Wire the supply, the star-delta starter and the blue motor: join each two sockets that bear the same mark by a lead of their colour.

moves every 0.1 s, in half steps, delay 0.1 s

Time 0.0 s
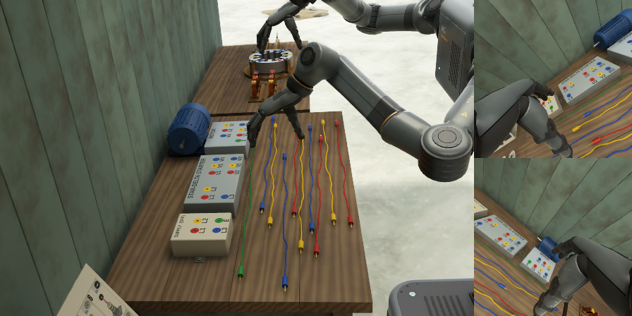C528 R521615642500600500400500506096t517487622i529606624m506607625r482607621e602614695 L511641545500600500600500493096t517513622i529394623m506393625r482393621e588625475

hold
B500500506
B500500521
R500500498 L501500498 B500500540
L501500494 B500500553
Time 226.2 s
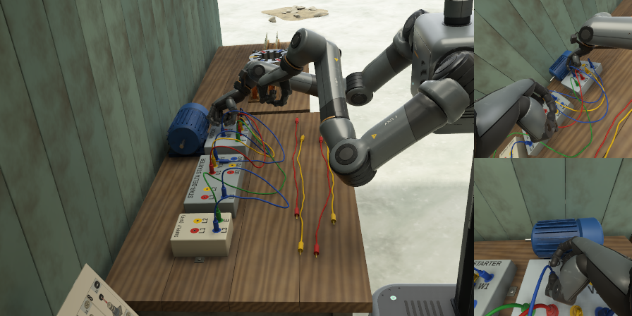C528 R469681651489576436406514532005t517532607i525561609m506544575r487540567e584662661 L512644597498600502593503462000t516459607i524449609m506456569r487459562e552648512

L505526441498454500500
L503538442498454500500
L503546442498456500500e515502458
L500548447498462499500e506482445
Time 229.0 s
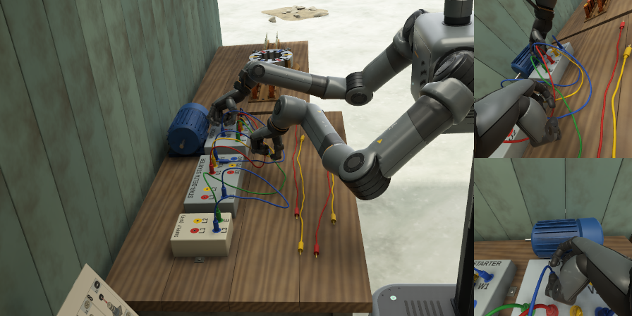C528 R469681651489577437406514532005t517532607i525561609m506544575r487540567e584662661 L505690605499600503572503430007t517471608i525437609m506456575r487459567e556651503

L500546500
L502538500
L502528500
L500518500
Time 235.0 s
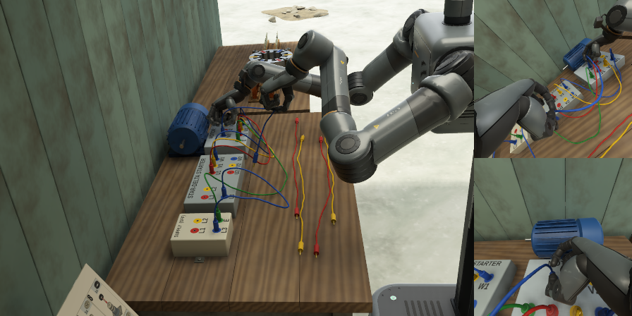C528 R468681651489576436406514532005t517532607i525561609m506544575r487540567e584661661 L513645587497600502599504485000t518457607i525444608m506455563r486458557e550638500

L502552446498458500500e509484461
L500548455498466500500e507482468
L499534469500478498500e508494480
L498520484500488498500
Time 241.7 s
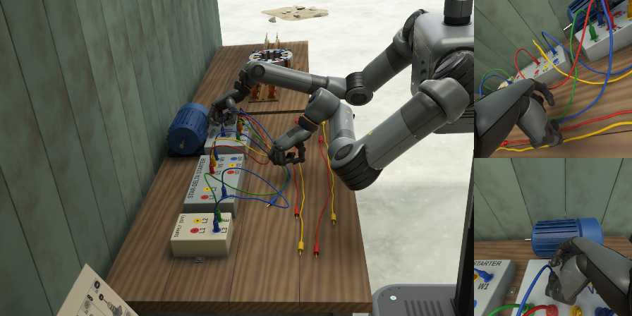C528 R468681651489576436406514532005t517532607i525561609m506544575r487540567e584662661 L519691598497600500597503523016t517476608i526432609m506456575r487460566e553650512

L500444500
L500462500e490484502
hold
hold
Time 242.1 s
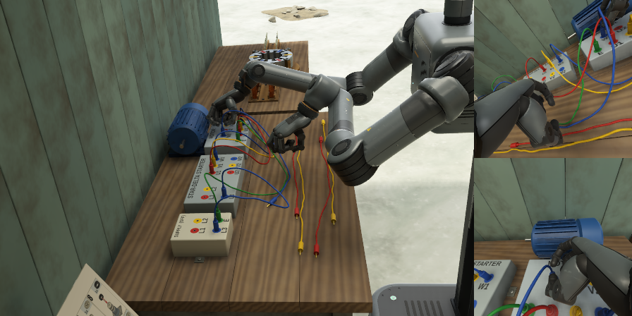C528 R468681651489576436406514532005t517532607i525561609m506544575r487540567e584661661 L519682598496600500597503523016t517476608i526432609m506456575r487460566e551647513

L500500500
L500498500t500498500i500502500
L500484500t500499500
L500466500t501496499i500504499m500500499r500500499
L499448494490506502500t500497500i500502500m500499500r500500501
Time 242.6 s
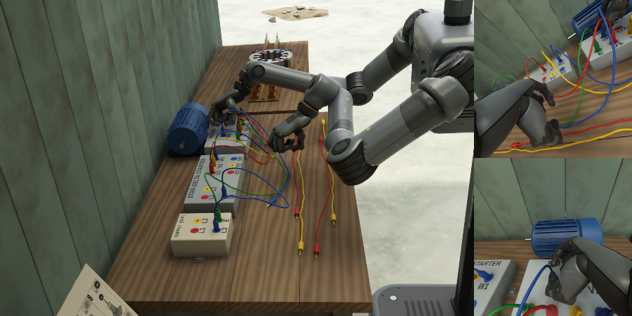C528 R468681651489577437406514532005t517532607i525561609m506544575r487540567e584661661 L519681598497600500597503523014t517475608i526433609m506456575r487460566e551646513

L494438483481514506500i500502499m500500499r500500499
L480454457471520509500t500501500i500500501m500500501r500500501
L467478428463524511500t500501500i500501500e484450450
L453496396460524511500t500497499i500504499m500500499r500500499e494444421
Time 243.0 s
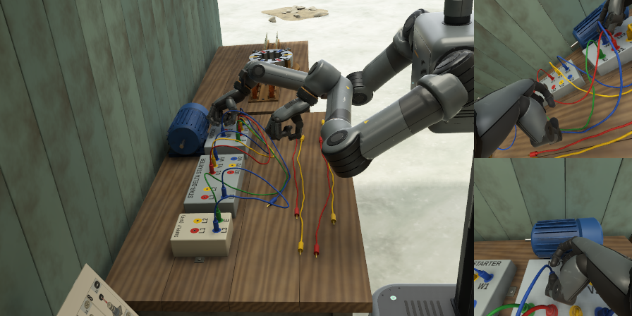C528 R469681651489576436406514532005t517532607i525561609m506544575r487540567e584661661 L516670593492599487599510513010t517473607i526435609m506456574r487460566e548640512

L444500373460526513500t500499500i500499500m500499500r500499500e511444397
L445502369460526513500m500500501r500499500e525446394
L451504380460526511500i500498501m500500501r500500501e530448409
L462514408460526511500
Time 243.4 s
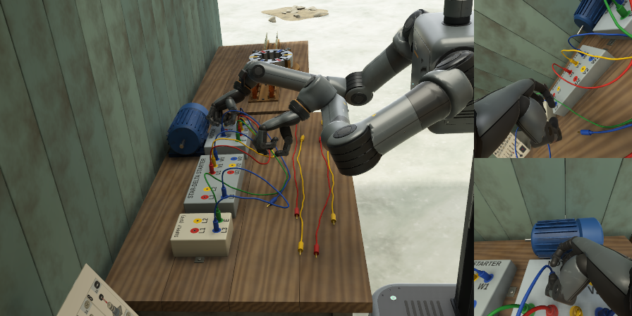C528 R468681651489576436406514532005t517532607i525561609m506544575r487540567e584661661 L504669566477589461597520489010t517472607i526436609m506456575r487459566e549628491

L476530442460526513500
L489564470462524513500
L498596490467520510500e498532517
L502592500479514507500e495532522
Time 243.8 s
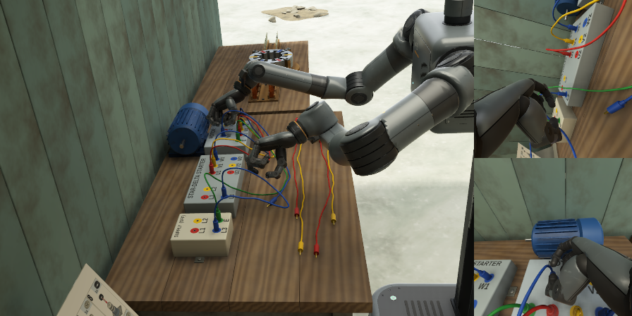C528 R469681651489577437406514532005t517532607i525561609m506544575r487540567e584661661 L498676551460571443590522464010t517472607i526435609m506456575r487460567e553624483

L502564501
L502534501
L502512500
hold
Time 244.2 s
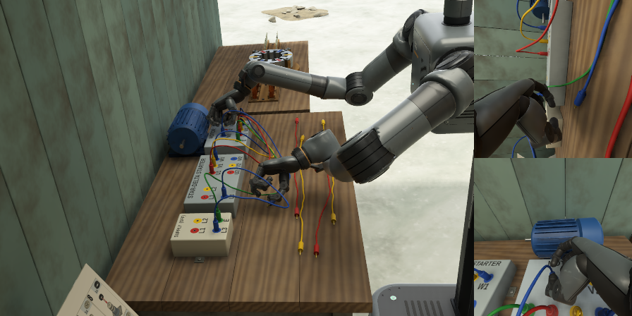C528 R468681651489577437406514532005t517532607i525561609m506544575r487540567e584662661 L498690551454564439587521456010t517472607i526435609m506456575r487460567e553630486

hold
L498504500500498498500
L498512500500496498500
L498522500500492500500
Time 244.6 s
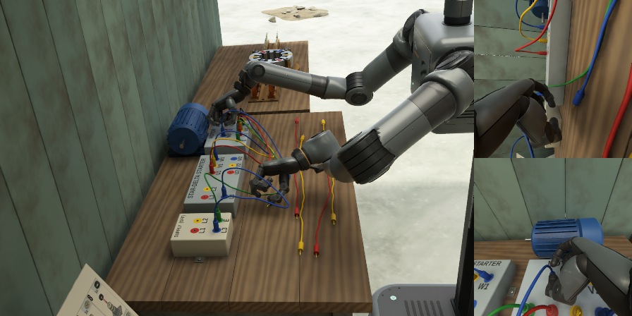C528 R468681651489577437406514532005t517532607i525561609m506544575r487540567e584662661 L498691551454564438588521457010t517472607i526435609m506456575r487460567e553630487

L498530500500490500500
L502528508500490500500
L508522517500492500500
L515512527
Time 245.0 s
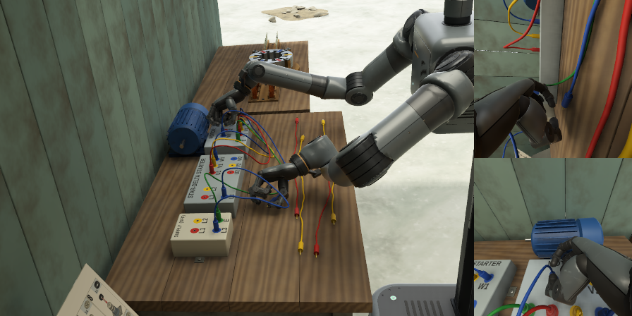C528 R468681651489577437406514532005t517532607i525561609m506544575r487540567e584662661 L498697552459564436590520463010t517472607i526435609m506456575r487460567e552635490

L518506535e491512531
L520504534
L517506529
L510512518
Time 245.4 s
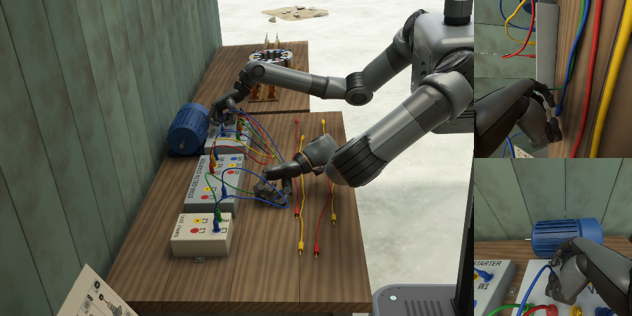C528 R468681651489577437406514532005t517532607i525561609m506544575r487540567e584662661 L501699558460564435591520464010t517472607i526435609m506456575r487460567e551638497

L504514507
hold
hold
Li500499500
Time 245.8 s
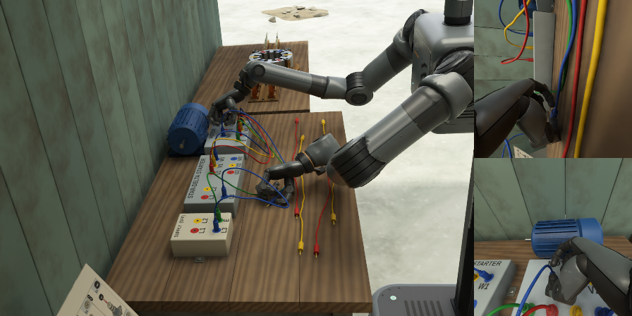C528 R469681651489577437406514532005t517532607i525561609m506544575r487540567e584662661 L503700561460564435591521464010t517472607i526435609m506456575r487460567e551640499

hold
Lt501498501i500503500
L500502498t501495500i500505500
L500500498
Lt500497500i499505500
